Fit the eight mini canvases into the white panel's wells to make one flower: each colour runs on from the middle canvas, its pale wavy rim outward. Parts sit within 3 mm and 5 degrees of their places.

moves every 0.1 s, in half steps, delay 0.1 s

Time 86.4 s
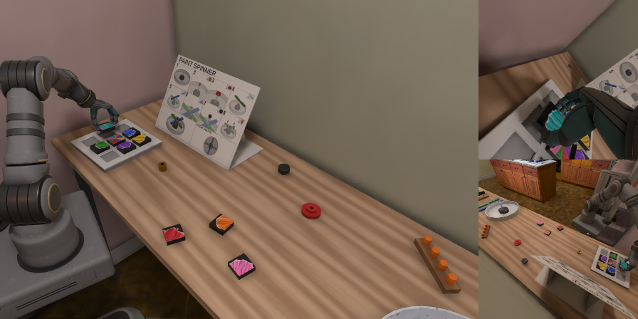C537 R384665519500600491568507573044t513511605i517567605m503567606e382585432

R498508501
hold
R502500499
hold
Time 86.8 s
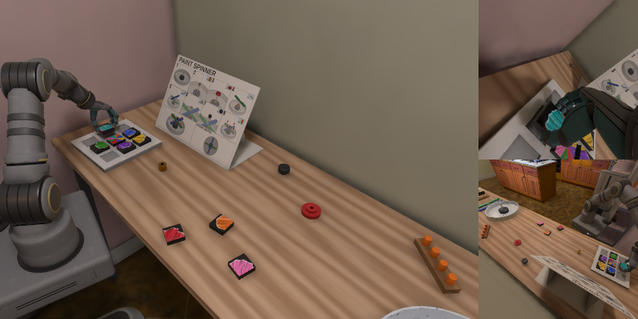C537 R383667520500600491569506572044t513511605i517567605m503567606e381585433

hold
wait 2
R503498498t499516497
hold
hold
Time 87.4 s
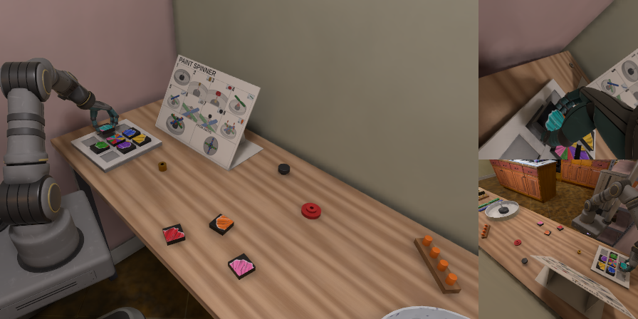C537 R383667520500600491569506572044t512511604i517567605m503567606e381585433

hold
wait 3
Rt502516498i500491499m500493498
hold
hold
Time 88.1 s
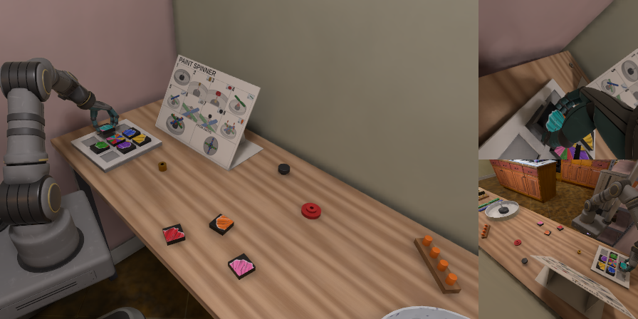C537 R383667520500600491569506572044t511511604i518567605m503567605e381585433

R502508499500502500500
R501518497499504498500
R501524497
R500522500501502497500
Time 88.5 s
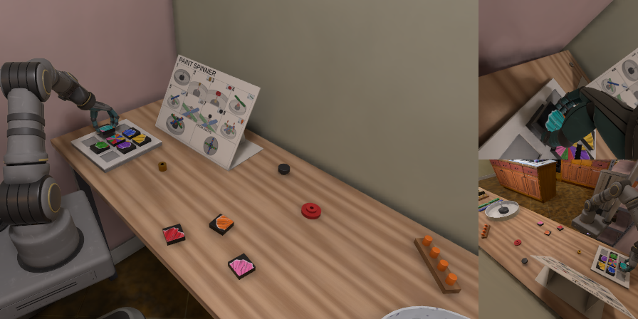C537 R383668520501600491569506572044t512511604i518567605m503567605e381586433

R501516502
R502512503504500499500
R502508499512500499500
R502508496517500500500
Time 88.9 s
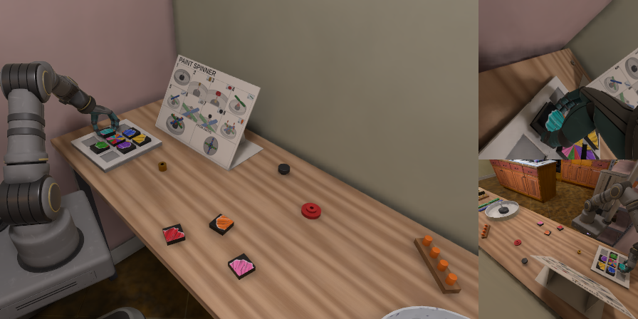C537 R383671520502600491570505571044t512511604i518567605m503567605e380587434

R501506494516500501500
hold
hold
hold
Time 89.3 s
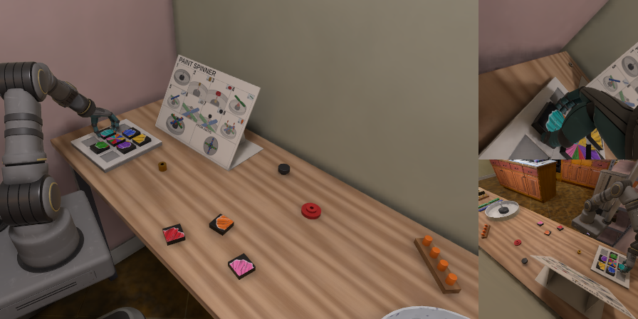C537 R383672520501600499570500571044t512511604i518567605m503567605e379585433

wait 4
R502500499t501508500i500496500m500497500
R502498499t500501500i500499500m500499500
Rt500499500i500501500m500501500
Rt500499500i500502500m500502500
R502498499t500498500i500502500m500502500
R502494499502500499500t500497500i500503500m500503500
R502484499t500495500i500505500m500505500
R503474498t501497500
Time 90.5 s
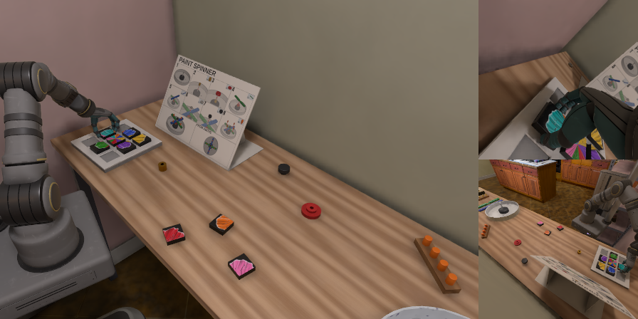C537 R383671520501600499570500571051t512507604i518570605m503570605e379585432

R514464493500496500500
R529458485500490500500
R554462473500482500500
R577472460498474501500
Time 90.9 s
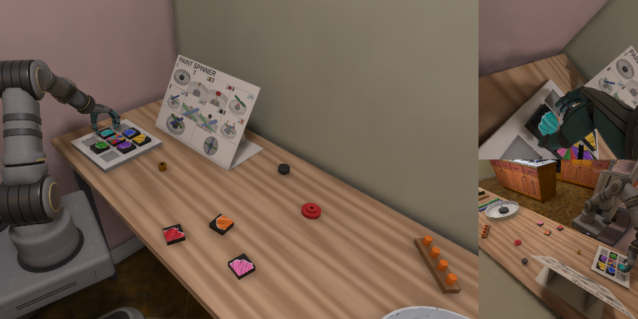C537 R385666518502600500568499573057t512505604i518574605m503574605e381581428

R600484444498466501500
R615492434498458501500
R622498424500454500500
R622500419499454503500
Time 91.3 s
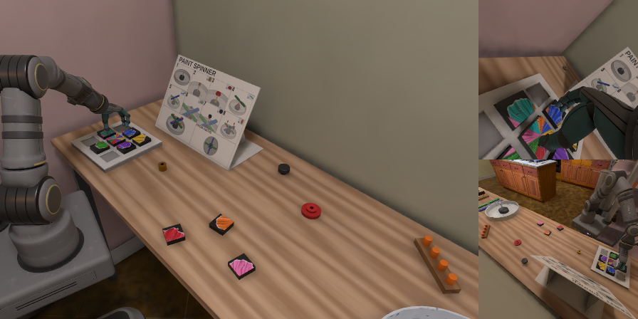C537 R401664510501600499553500585057t512505604i518574605m503574605e389575418

R616500418501456502500
R610498423500458500500
R605498423501460497500e560492442
R604498422499460498500e558496443
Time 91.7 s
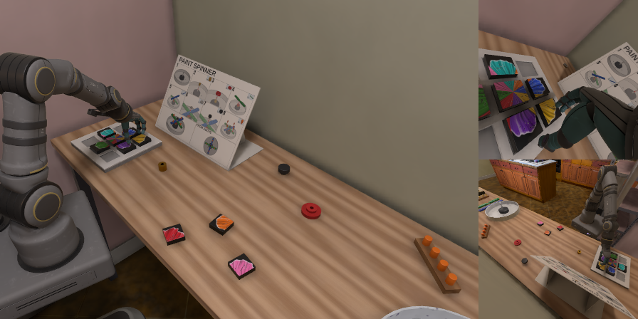C537 R418664498500600499531501595057t512505604i518574605m503574605e399573408

R603498417500460500500
R604496412501456502500
R605496406503454501500
R606494401503452501500
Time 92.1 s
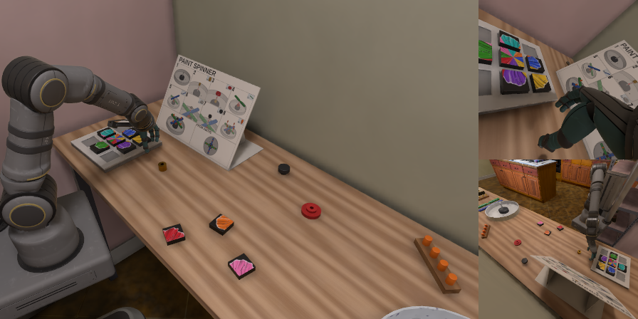C537 R432664486501600498512502599057t512505604i518574605m503574605e406573401

R608496395503454501500
R605498392500454500500
R603498388500454500500
R599500386500454500500
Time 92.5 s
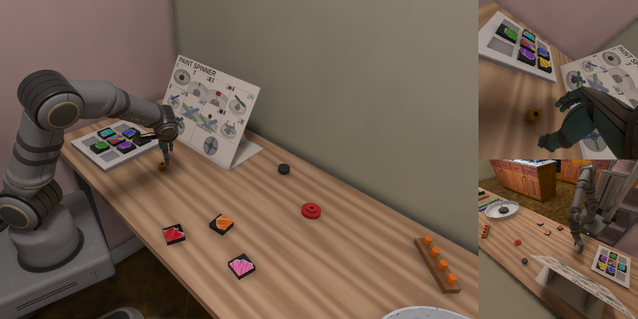C537 R448664471500600500487500599057t512505604i518574605m503574605e416576391

R597500383500454500500
R593500381500454500500
R589502379498456501500
R586500378498456501500
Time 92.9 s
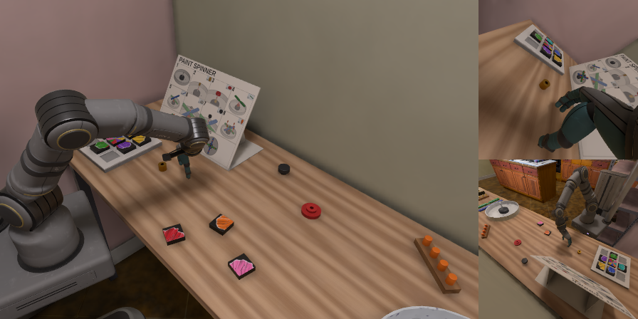C537 R464663453501600501462500593057t512505604i518574605m503574605e425581382

R583502378498456501500
R582504376498456501500
R576506378498458501500
R569510385498462501500
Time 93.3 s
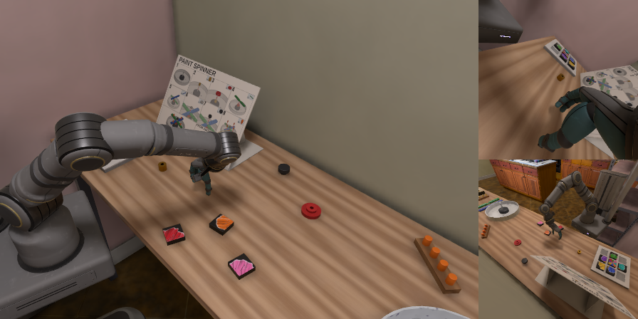C537 R479664431500600501438500579057t512505604i518574605m503574605e434592376

R558512397500466500500
R546514418499474498500
R533516439499480498500
R522512461
